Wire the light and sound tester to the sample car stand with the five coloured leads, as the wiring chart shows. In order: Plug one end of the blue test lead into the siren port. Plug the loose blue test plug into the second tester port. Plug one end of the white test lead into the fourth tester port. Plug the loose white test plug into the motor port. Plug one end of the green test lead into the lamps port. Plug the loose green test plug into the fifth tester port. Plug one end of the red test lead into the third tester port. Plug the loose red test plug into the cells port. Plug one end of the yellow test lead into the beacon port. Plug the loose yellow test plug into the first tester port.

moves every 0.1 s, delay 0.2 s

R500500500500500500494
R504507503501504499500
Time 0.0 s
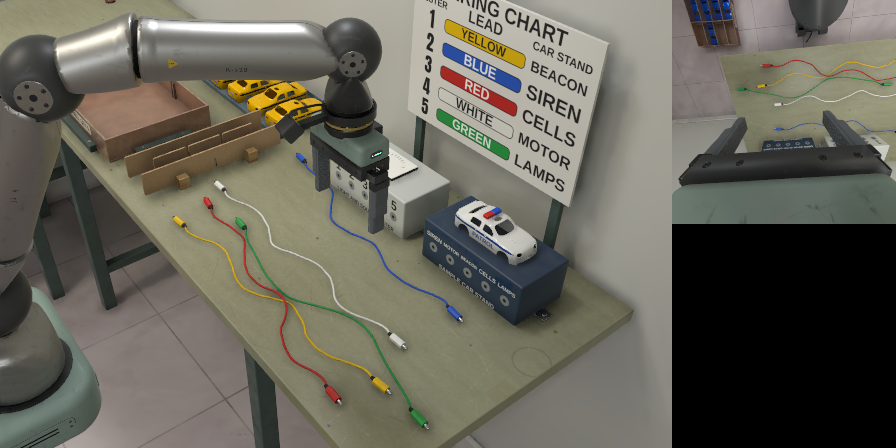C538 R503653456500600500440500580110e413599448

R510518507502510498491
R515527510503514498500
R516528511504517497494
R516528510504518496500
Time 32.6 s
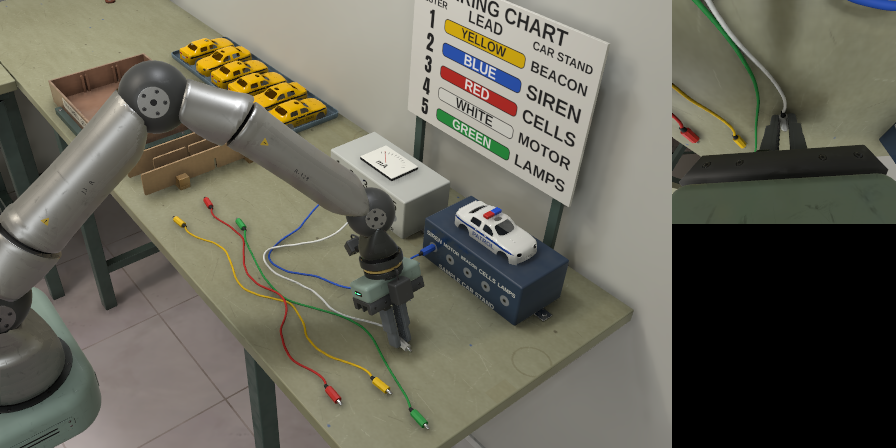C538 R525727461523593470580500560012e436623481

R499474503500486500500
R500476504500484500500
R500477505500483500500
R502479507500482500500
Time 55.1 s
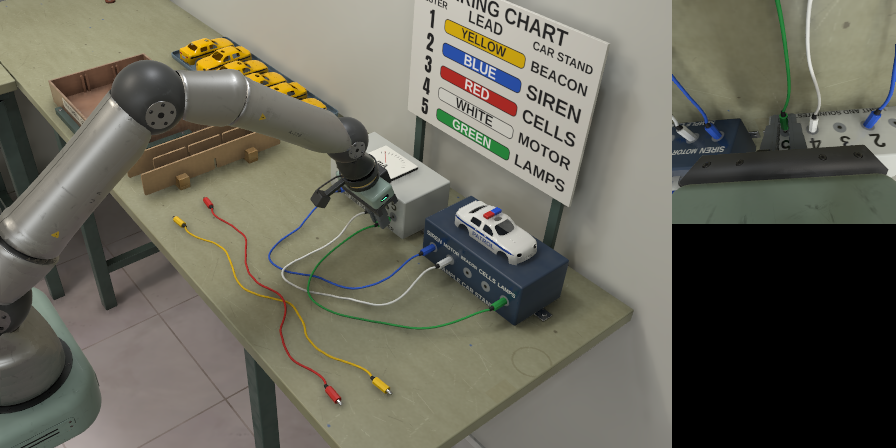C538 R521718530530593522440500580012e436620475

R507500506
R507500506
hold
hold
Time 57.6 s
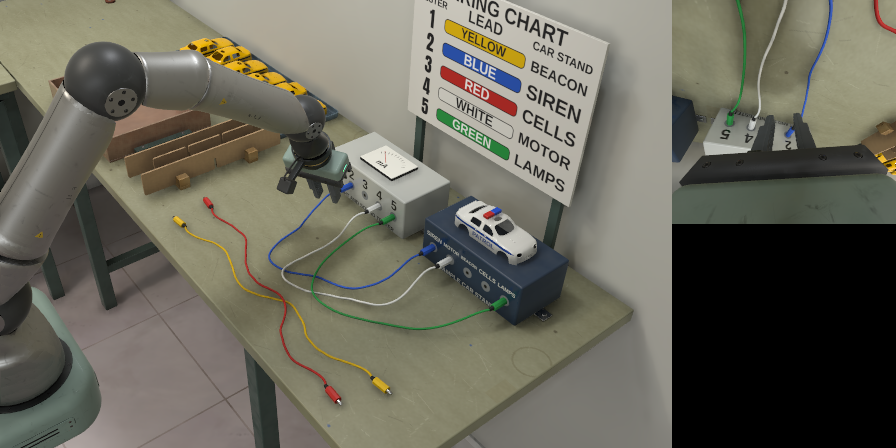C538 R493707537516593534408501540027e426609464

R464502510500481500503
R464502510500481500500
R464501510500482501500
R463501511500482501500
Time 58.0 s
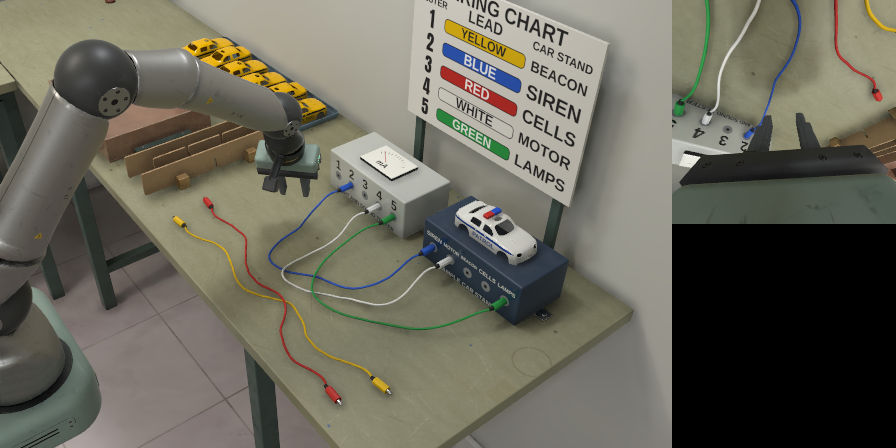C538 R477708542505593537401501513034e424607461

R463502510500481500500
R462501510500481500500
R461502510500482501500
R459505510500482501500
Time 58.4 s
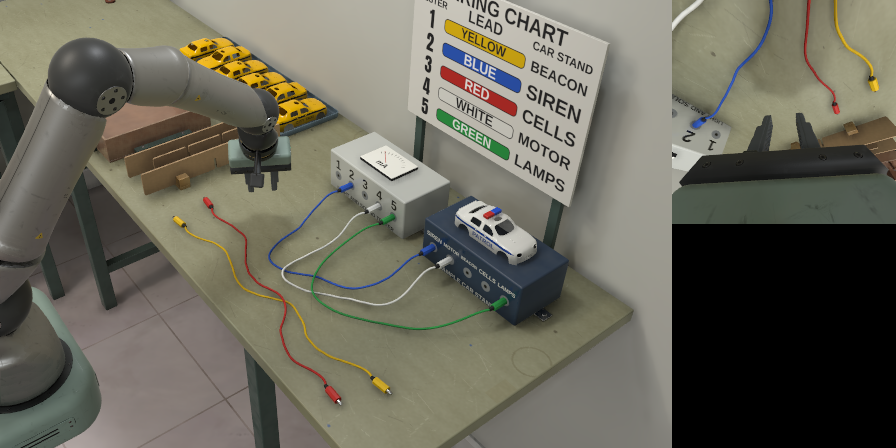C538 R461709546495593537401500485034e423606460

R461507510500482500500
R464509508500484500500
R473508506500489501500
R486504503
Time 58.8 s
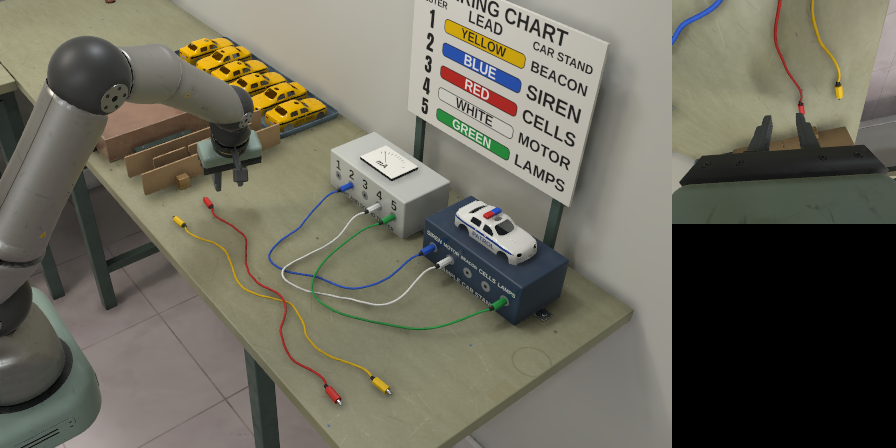C538 R444710551485593534409500458034e422606462

R496502501500499500500
hold
hold
hold
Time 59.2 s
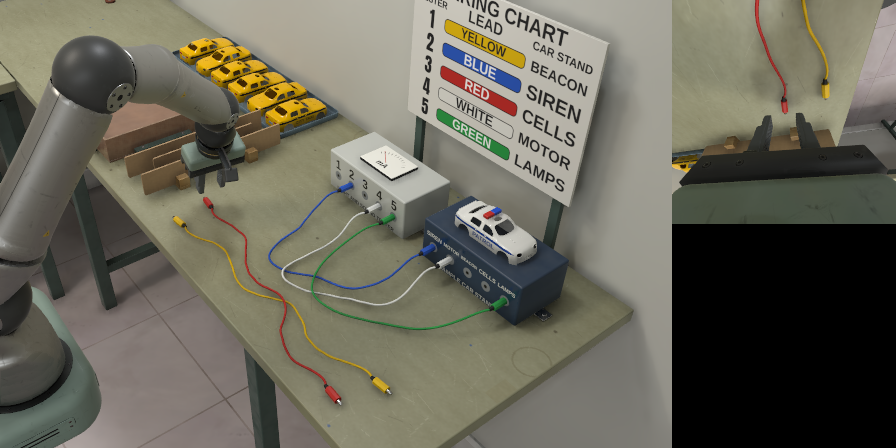C538 R436713552481593532414500449034e423606463

R498509502500500500496
R496518505500500500491
R495523507
R495523507
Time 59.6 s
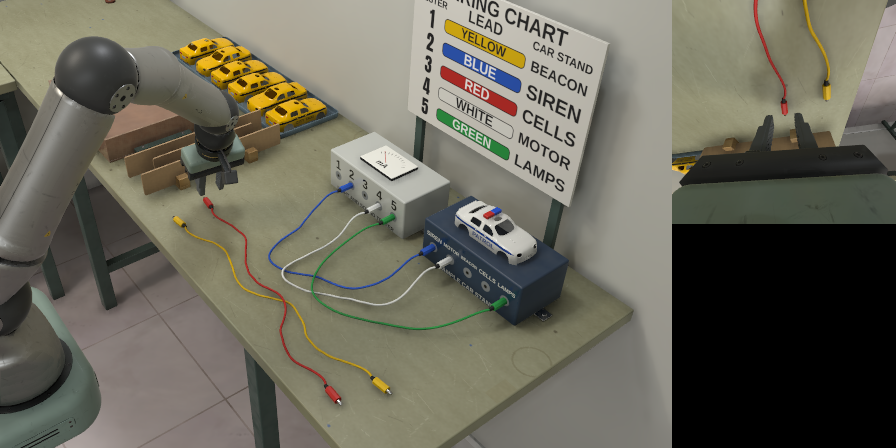C538 R435716553481593532414500449025e423607464

R496520506
R497515505
R499509503
R499505502
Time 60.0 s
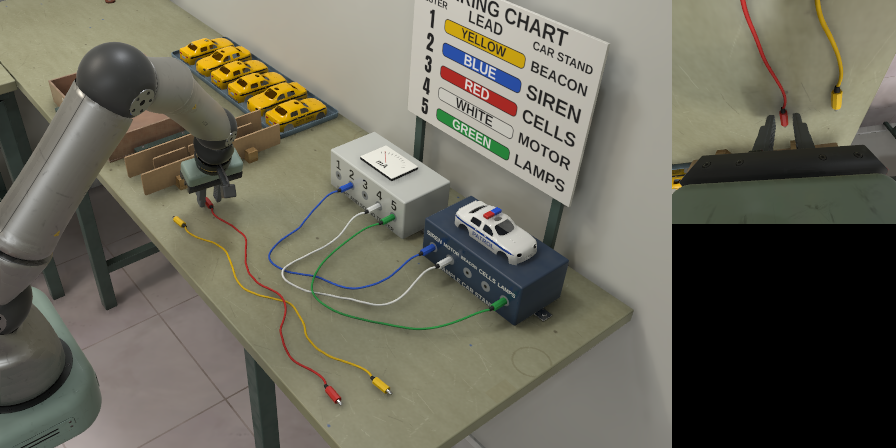C538 R434725556481593532414500449025e428612470

R499502501
hold
hold
R500500500500500500475
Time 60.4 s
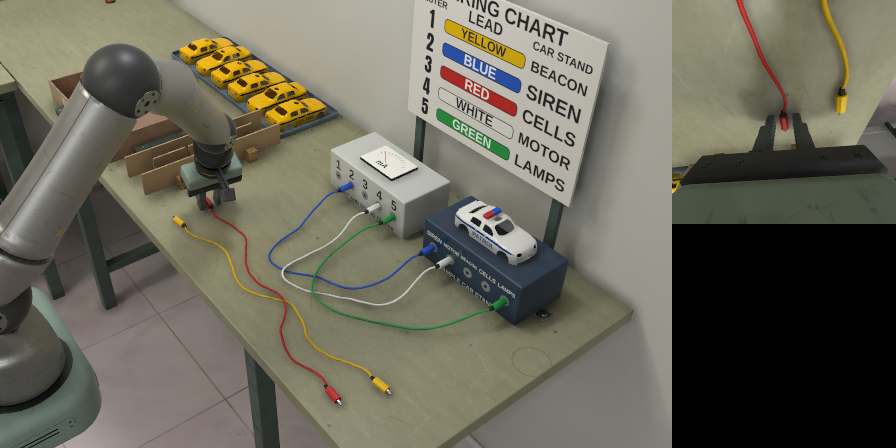C538 R433727557481593532414500449025e429613471

hold
hold
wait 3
R501486499500504500500
R503471497500509500500
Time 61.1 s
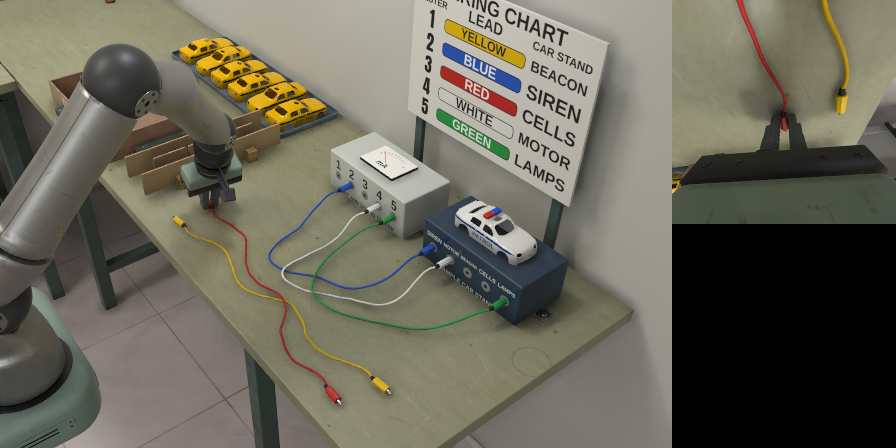C538 R433727557481593532414500449012e429613471

R506462496500514500500
R512462496500518500500
R522469494500519500500
R531479494500519500500
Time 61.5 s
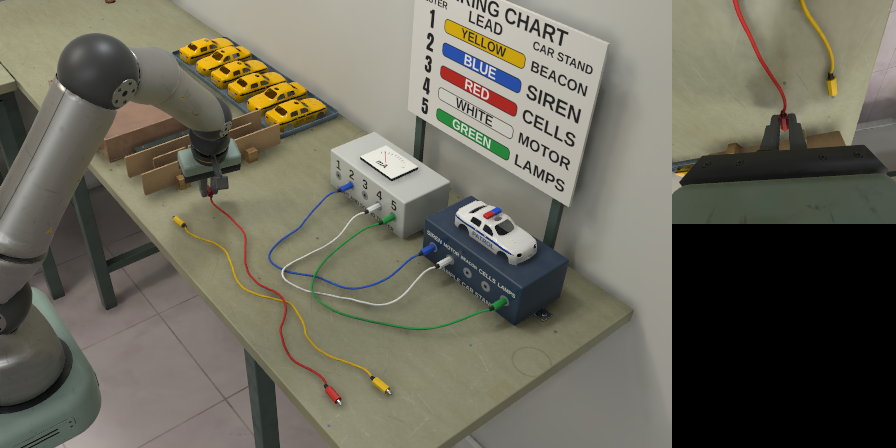C538 R435716556485593534408500460012e421607467

R537490494500519501500
R539497494500519500500
R539501494500519500500
R538501494500519500500
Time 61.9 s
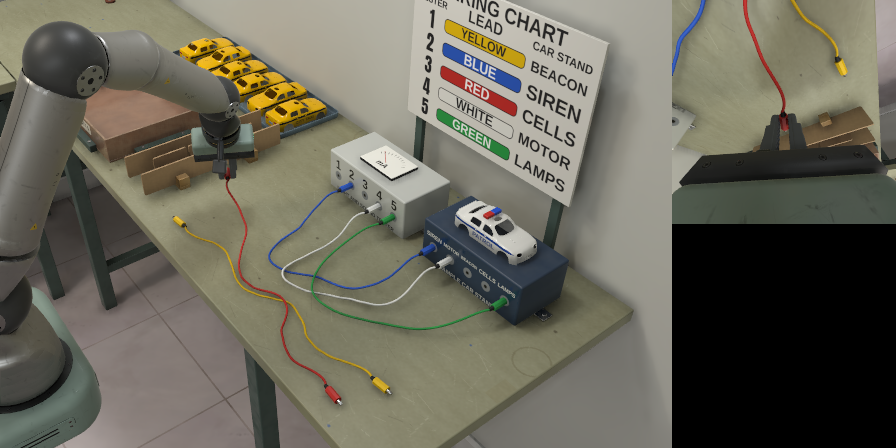C538 R447706553495593537401499489012e415602464

R539501493500519499500
R538501494500519499500
R538500494500519499500
R538501493500519500500
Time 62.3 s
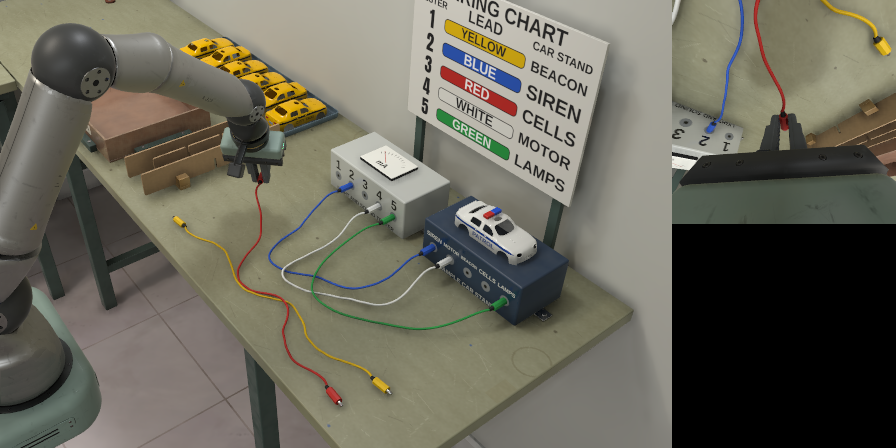C538 R464707550506593537402499518012e417604466

R538501493500519500500
R539501493500519500500
R540502493500519500500
R540505494500519499500
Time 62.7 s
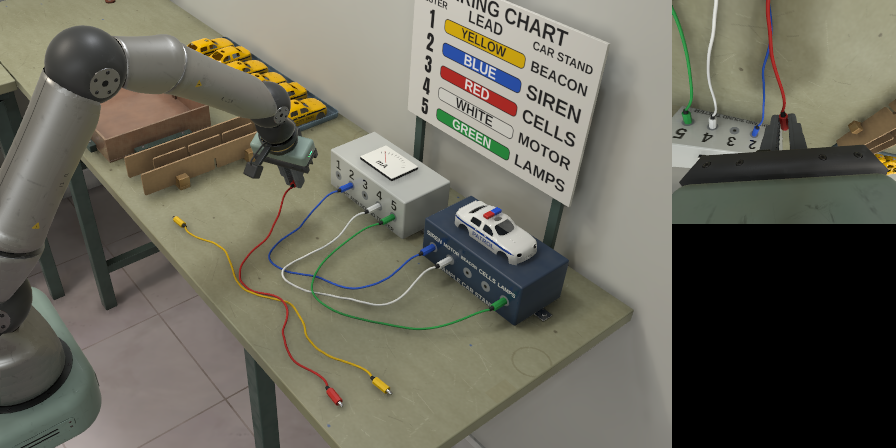C538 R481707547517593534411499546012e419606470

R538513498499519499500
R534519501499518499500
R525523504500514500500
R515521505500510500500
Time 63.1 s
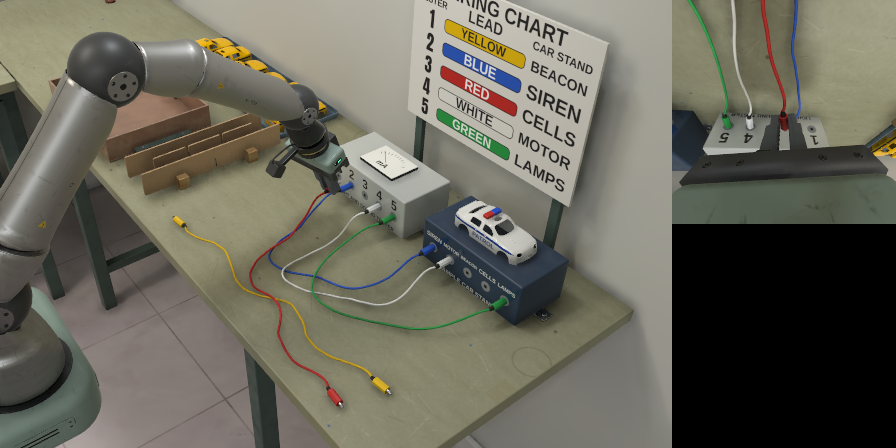C538 R498710545525593527428500569012e424612477

R507514504500506499500
R502506503
R500501500
hold
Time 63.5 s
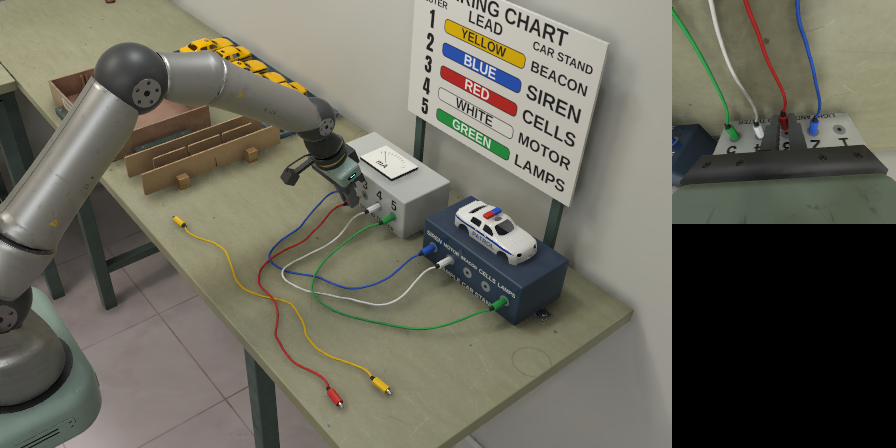C538 R506718547530593522440500580012e428618484

hold
R501499502
R503499504
R505500505
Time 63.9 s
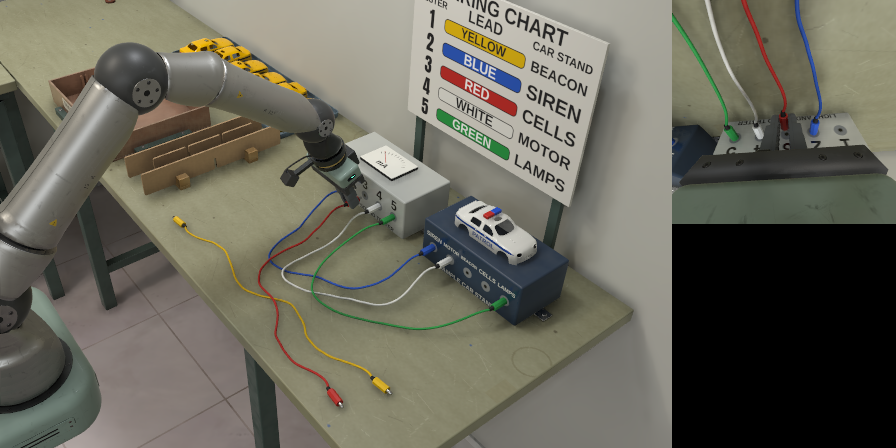C538 R506718547530593522440500580012e428618485

R506500505
R507500505
R507500506
R507500506
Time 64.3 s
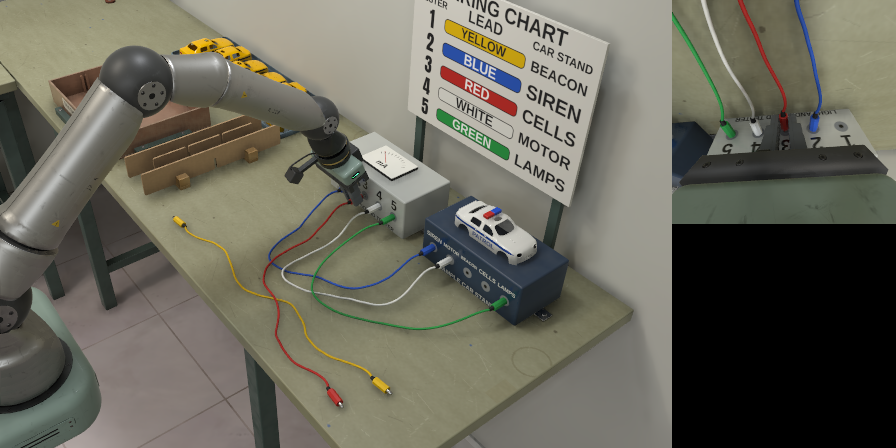C538 R508718549530593522440500580012e429620486

R507500505
R507500505
hold
R501500501
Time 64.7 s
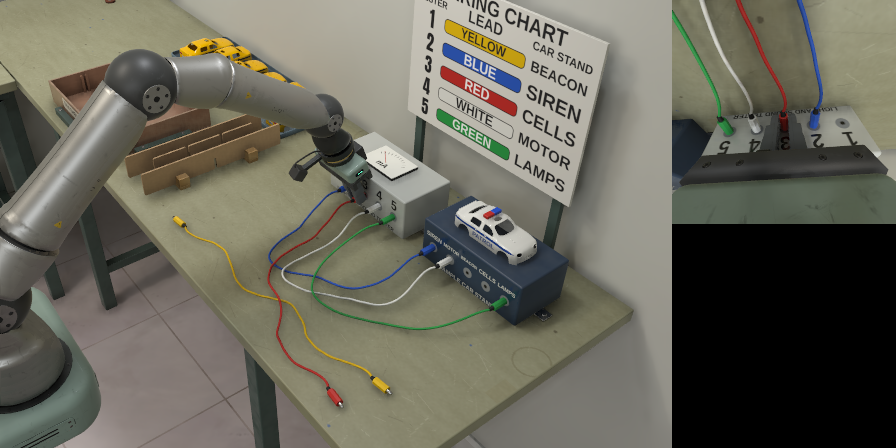C538 R510718550529593521440500580012e430622487

R499500499
hold
hold
R499499499500500501512
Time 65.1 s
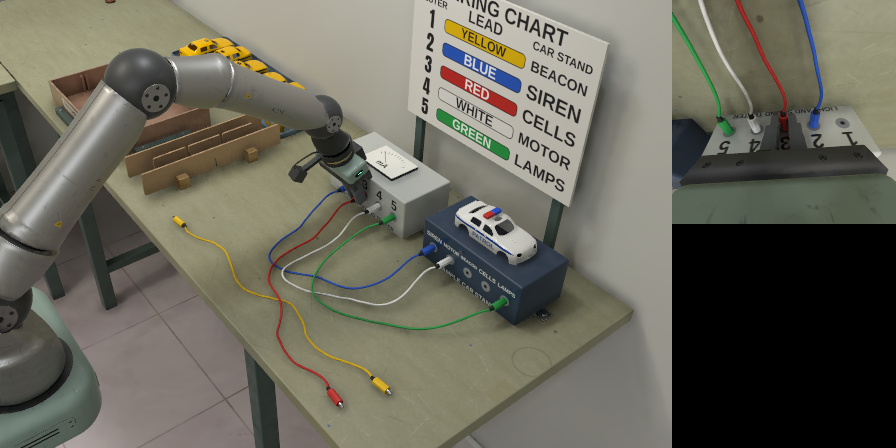C538 R510718550530593522440500580012e430621486

hold
R499499500500500500500
hold
R499498499
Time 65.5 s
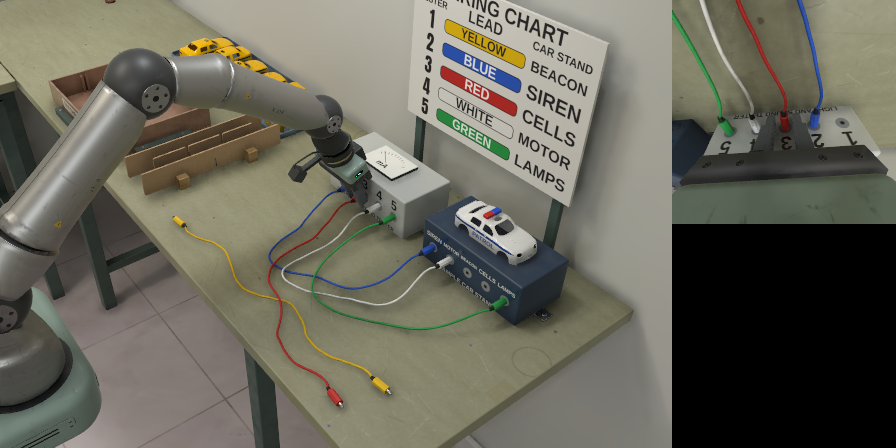C538 R510718550530593522440500580024e430621486

R496485493500504500500
R491472486500509500500
R489473472500514500500
R492482459500517500500
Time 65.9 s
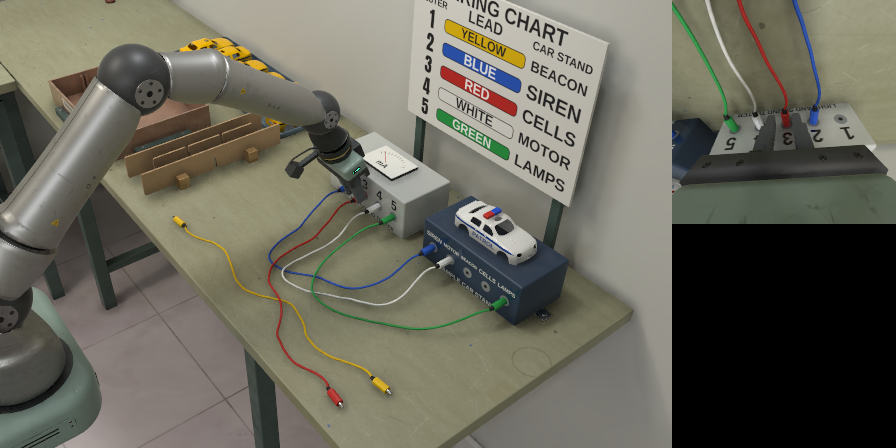C538 R508714548531593521444500583024e428619485

R494492453500519500500
R496498453500520500500
R497501454499519501500
R497501455499519501504
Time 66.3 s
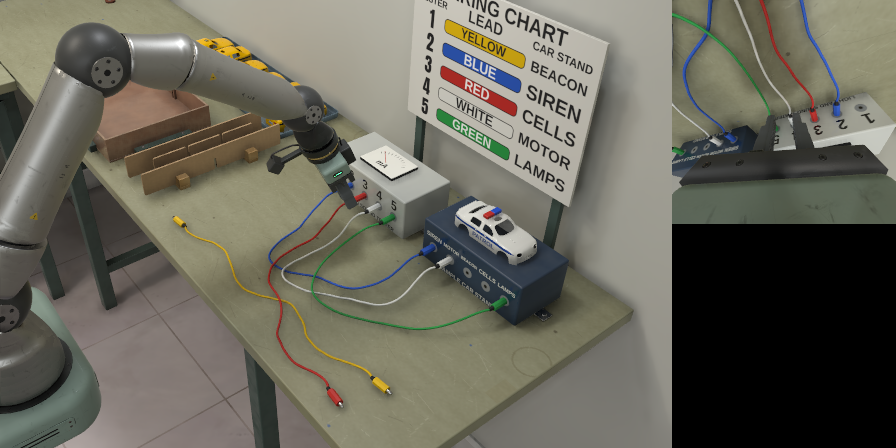C538 R505707530536593513468499595024e418609480

R496502455500520500500
R496502456500519500500
R497501456499519500500
R497501457499519500504
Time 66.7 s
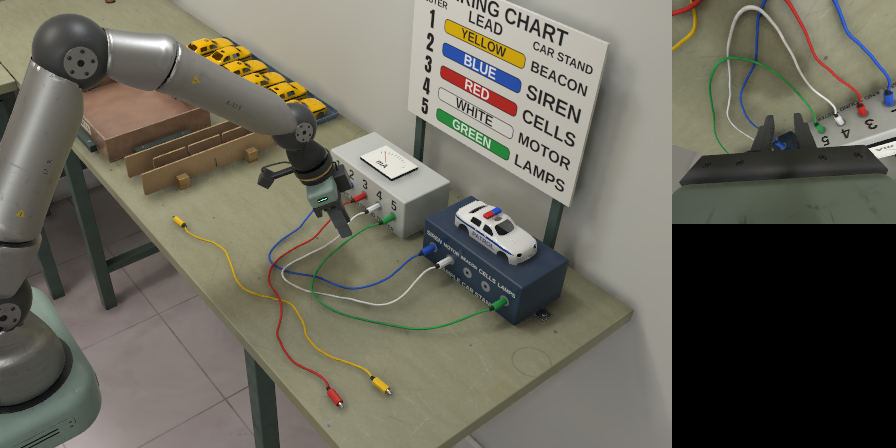C538 R503708510537593502497499600028e412605477

R496501458500519500500
R496501457500520501500
R496501457499520501500
R496501457499519500503e499497493
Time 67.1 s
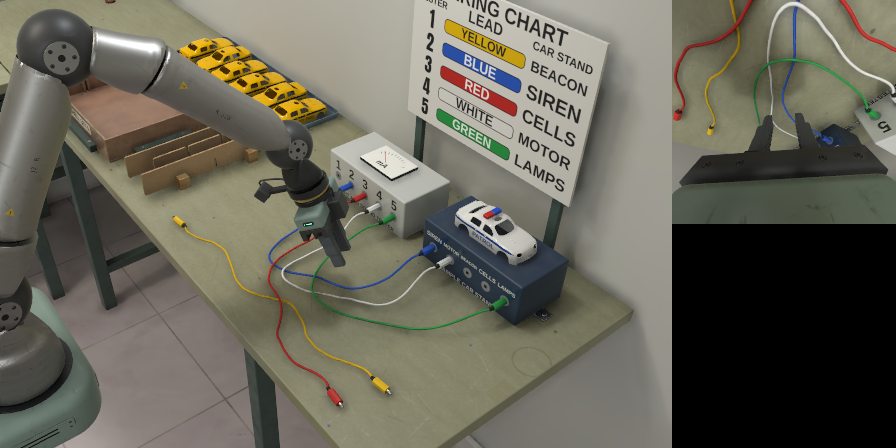C538 R502708491536593491526499597032e409603475

R495501456500519500500
R495501455500519500500
R495502455499519500500
R495502454499519500500
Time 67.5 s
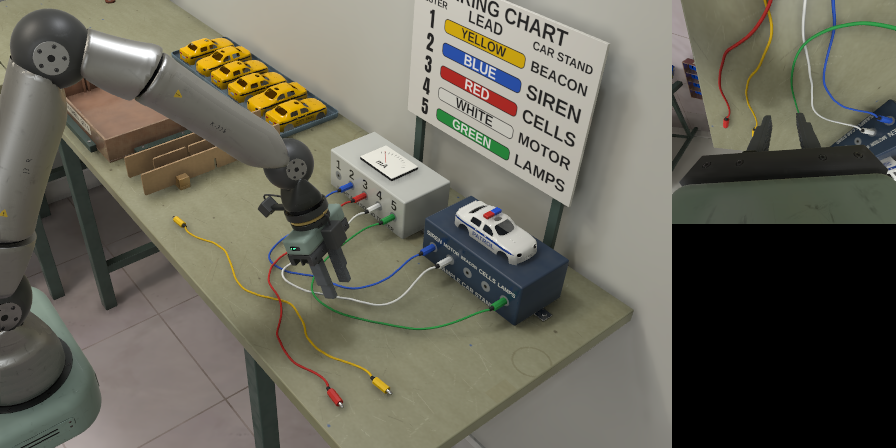C538 R500708471531593481553499585035e408601472

R495503452500519500500
R494505452500519500500
R494508457500517500500
R495510465500513500500
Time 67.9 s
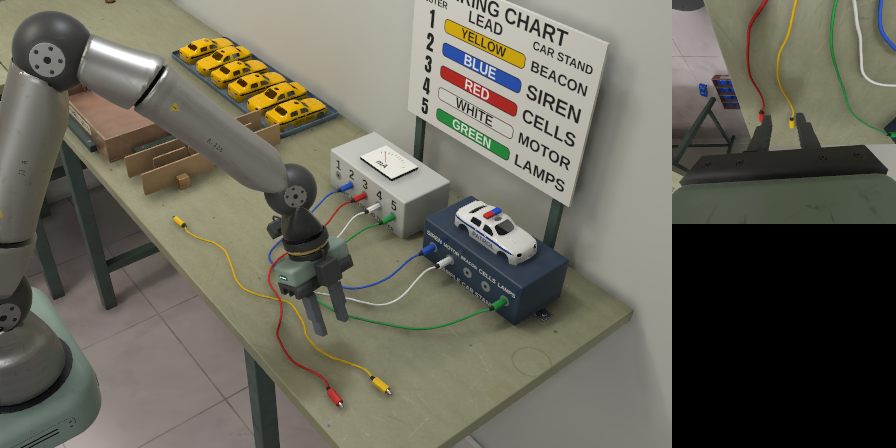C538 R497710451525593472575500566035e410601470

R497507478500507500500
R499503491
hold
hold
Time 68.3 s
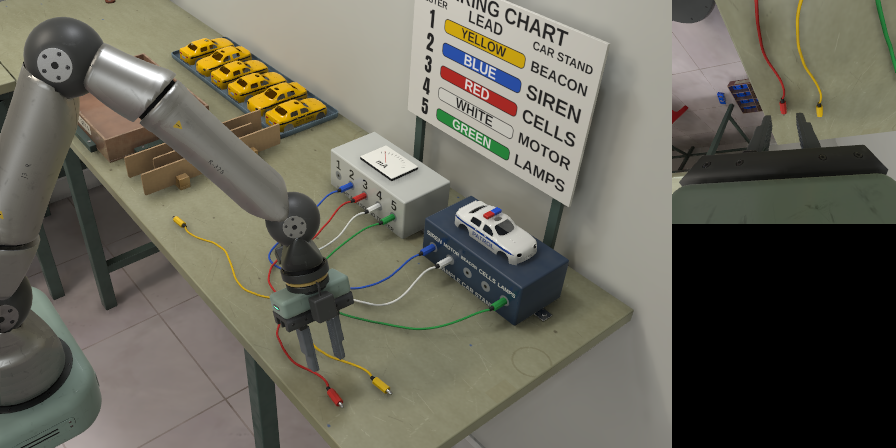C538 R495713438520593469585500553035e413603468

hold
R501509497499500500495
R503518494499500500490
R505523493
R504523492
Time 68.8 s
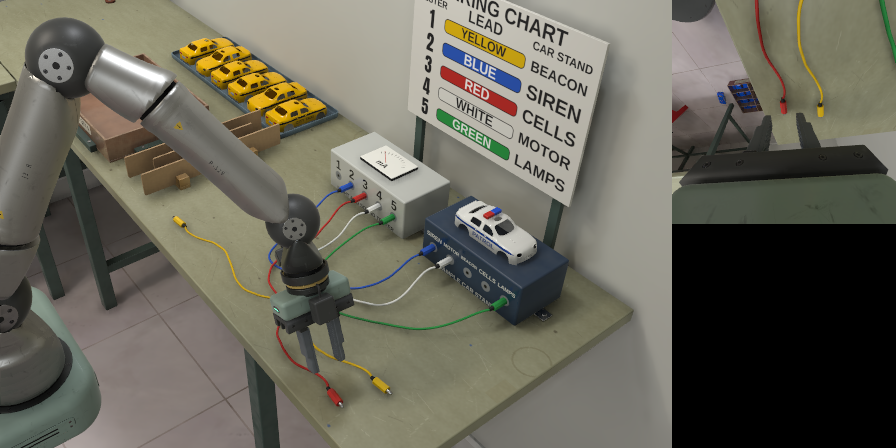C538 R495714437520593468585500553030e415603469

R503519493
R503514495
R502509497500500500500
R501505498
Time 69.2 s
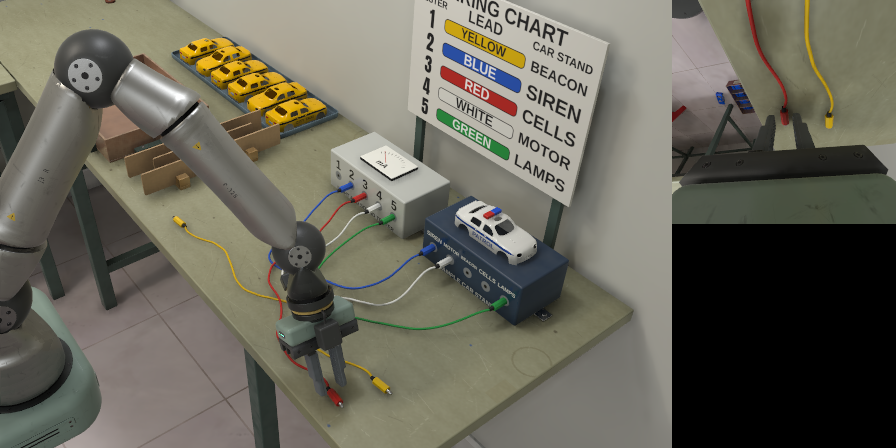C538 R497724434520593468585500553025e422608470

hold
R501501500
R500500500500500500475
R500500500
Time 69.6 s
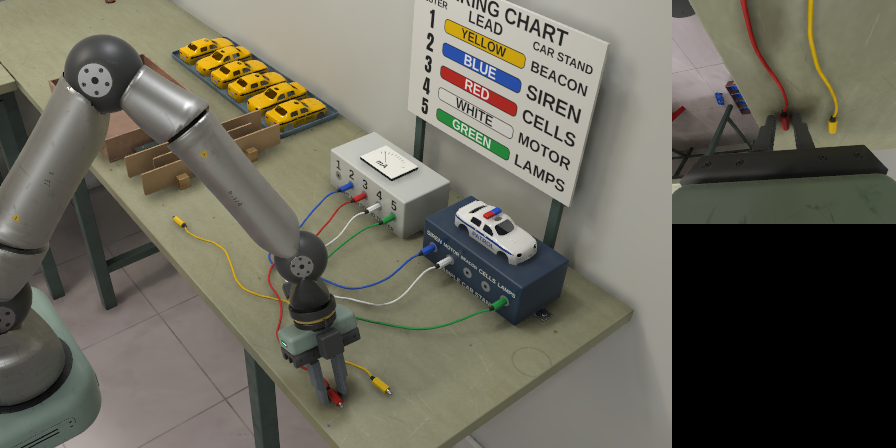C538 R498727433520593468585500553025e424609470

hold
hold
hold
hold
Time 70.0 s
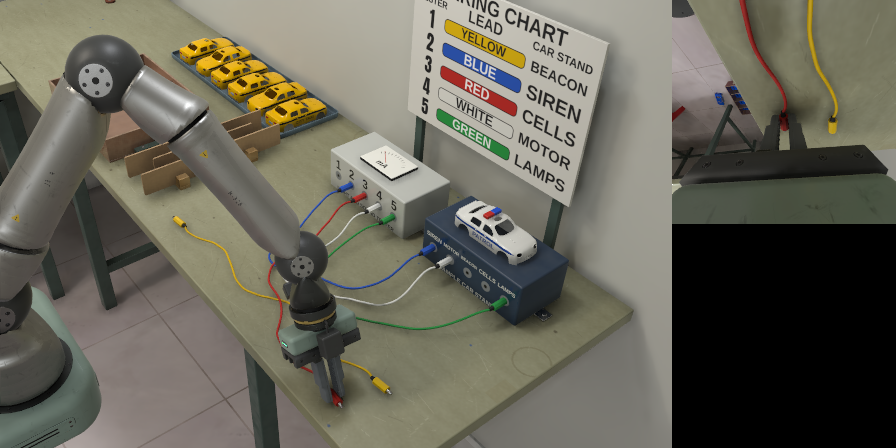C538 R498727433520593468585500553012e424609470

R500485502500496500500
R499471504500490500500
R500463506500485500500
R505464508500482500500
R513470513500481500500
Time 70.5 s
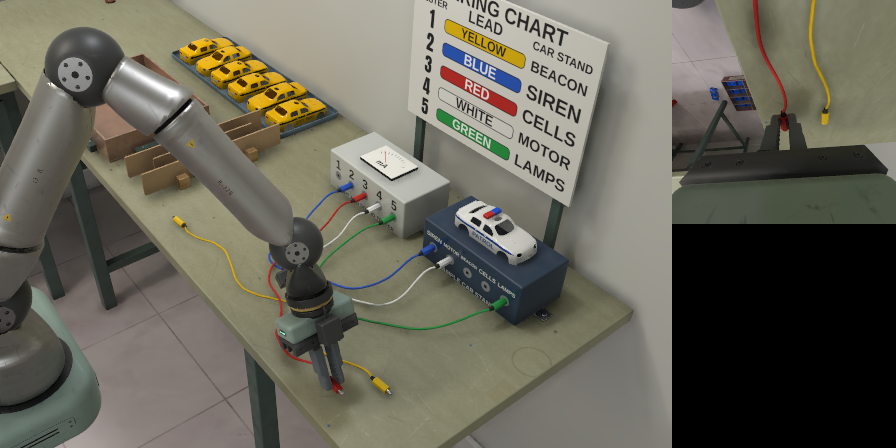C538 R498719434523593470579500561012e420606468

R522478518500481500500
R527489521500481501500
R529496521500481500500
R529500521500481500500
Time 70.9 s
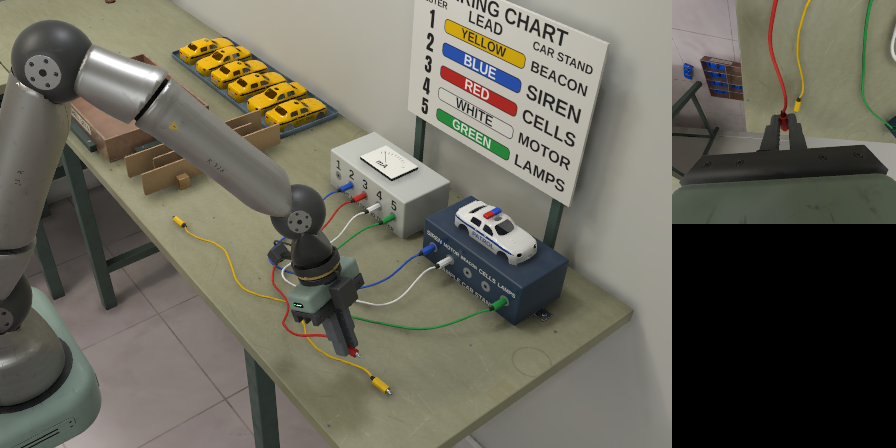C538 R505707441530593478558501581012e413601461

R529501522500480500500
R529501521501481500500
R528501521501481499500
R528501521500480499500
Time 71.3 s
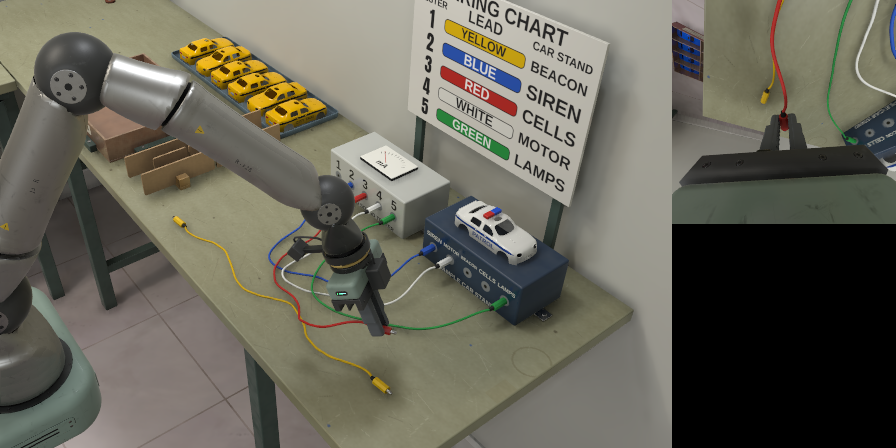C538 R518707450535593487532501595012e419604459

R528500521500480500500
R528501521501481500500
R527501521501481500500
R528501521500481500500
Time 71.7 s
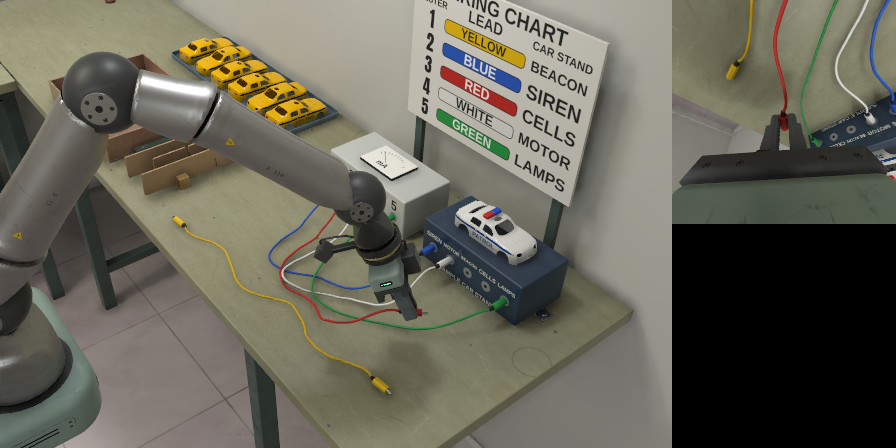C538 R530707460537593498502501600012e428608456

R528501521500481500500
R529503522501481500500
R529506523501480499500
R528513522500481499500
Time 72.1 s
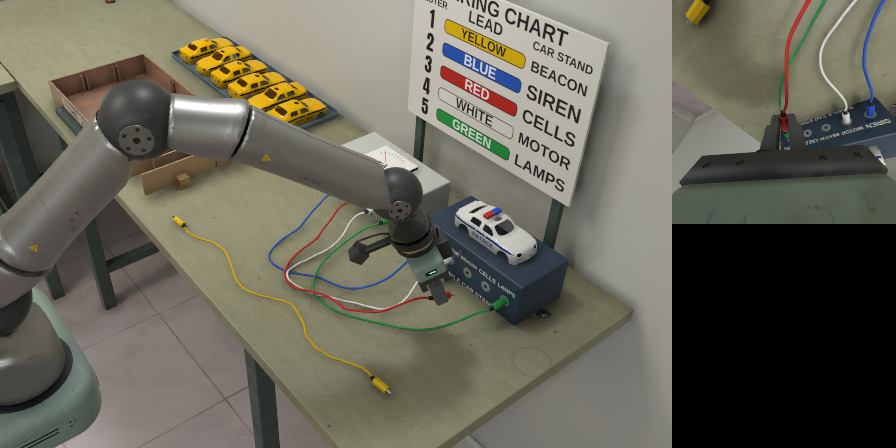C538 R542707469535593509473501596012e438616452

R525519520500482500500
R519522515500485500500
R513521510501488499500
R506513506501493499500
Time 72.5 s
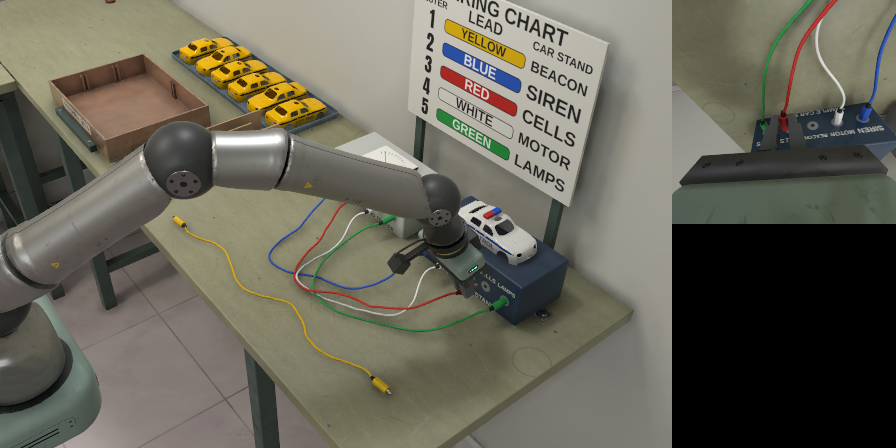C538 R554714478531593519447500585012e450630451

R503506502
R500501501
hold
hold
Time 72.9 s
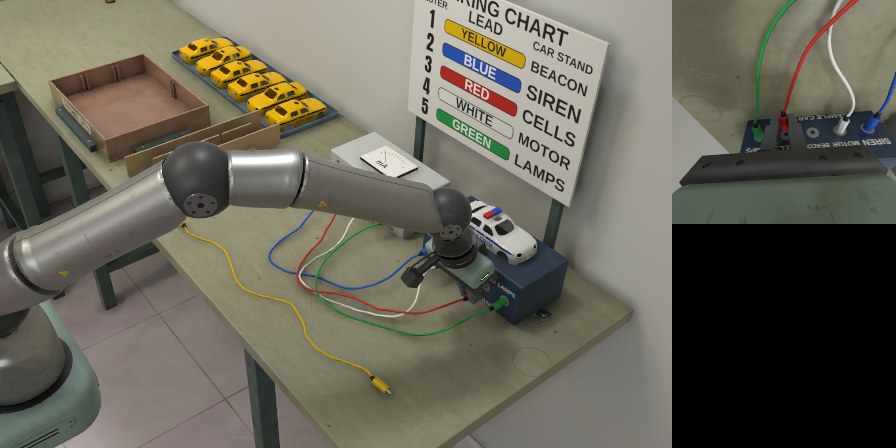C538 R557719480530593522440500580012e455637450

R502499501
R504498503
R505499505
R506500505
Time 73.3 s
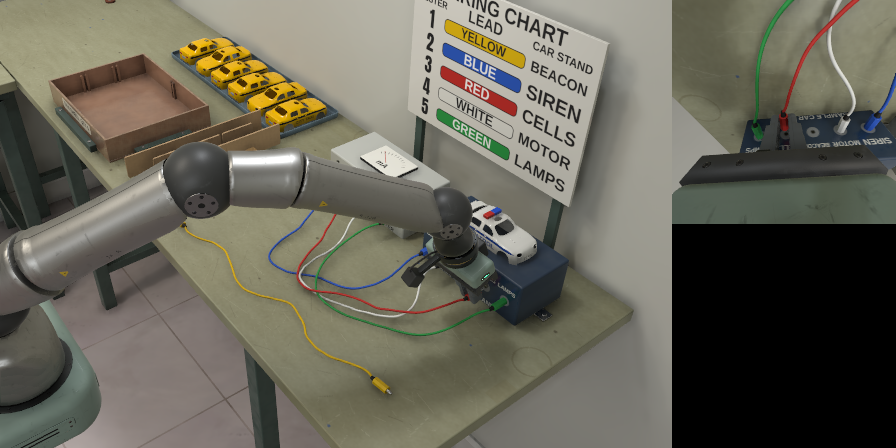C538 R557719481530593522440500580012e455637450

R507500505
R508500505
R508500505
R507500505
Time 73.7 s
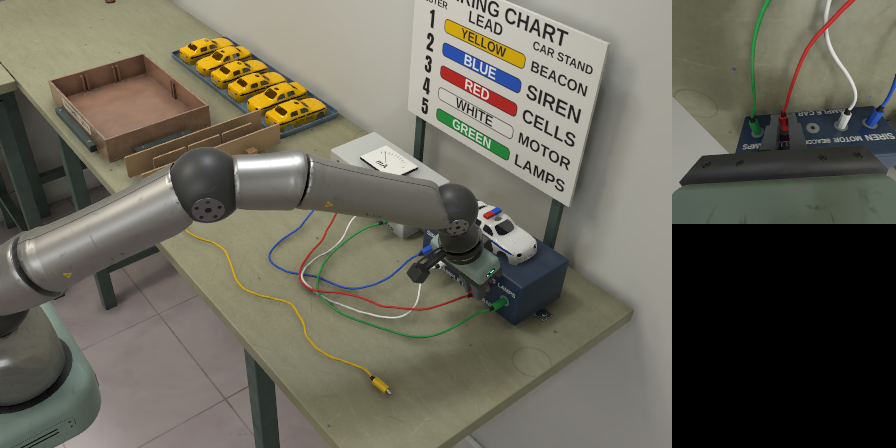C538 R559718482529593522440500580012e456640451

hold
hold
R502500501
R500500499
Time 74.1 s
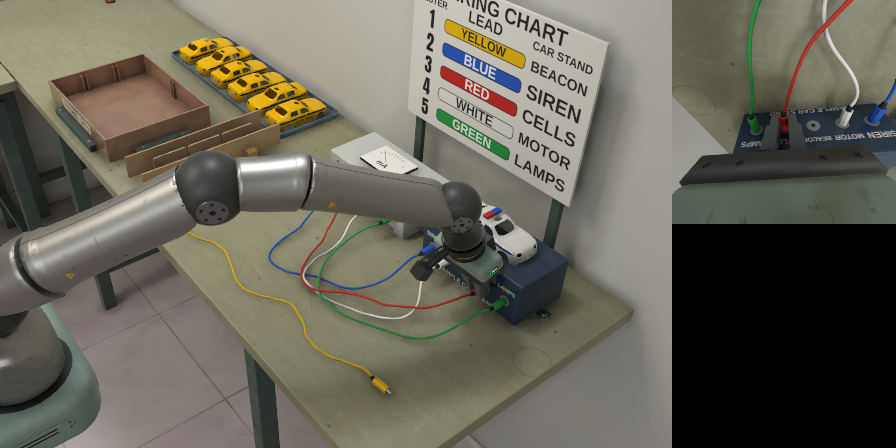C538 R560718483529593522440500580012e457642452

R499500499
hold
hold
R499500499500500500512
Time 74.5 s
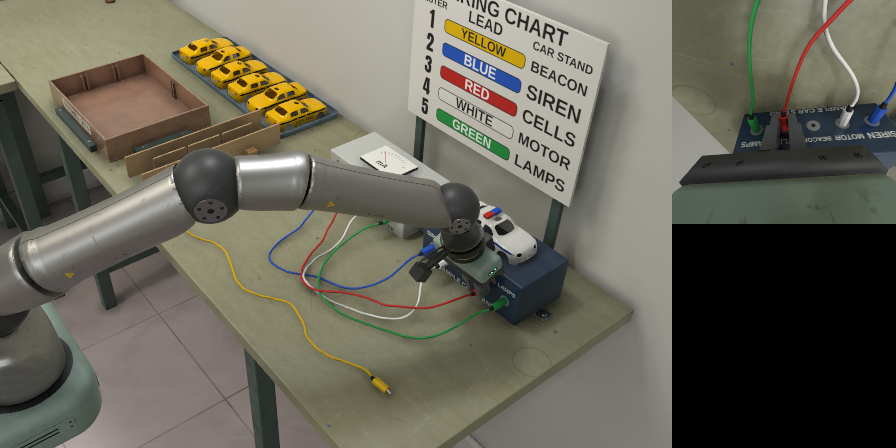C538 R560719483530593522440500580012e457641452

hold
hold
hold
R499498500500501501500
